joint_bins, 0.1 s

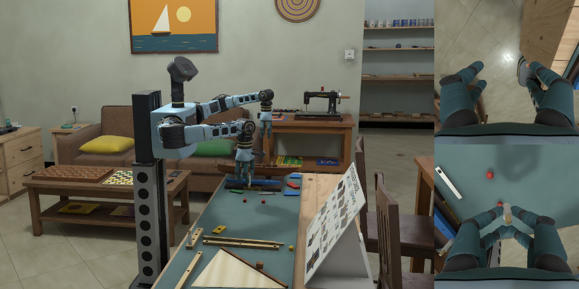R joints 112 71 -107 114 97 -91 146, 425 -306 119, 0 -1 -100, -24 -97 1, 8, tips 19 -11 131, 19 13 131, -19 7 128, -19 -6 128. L joints 99 77 -85 102 -85 102 -64, 440 394 161, 0 0 -100, 1 -100 0, 74, tips 19 45 131, 19 -45 131, -19 -45 131, -19 45 131. Torso joints 610. Base. Camera 694 -2080 687, -21 95 -23, 98 21 -2

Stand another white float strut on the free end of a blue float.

127 110 130 120 133 132 130 0 128 128 128 128 128 128 128 128 128 128 128 128 128 128 128 128 128 128 128 170 128 128 128 128 128 128 128 128 128 128 128 128 128 128 128 128
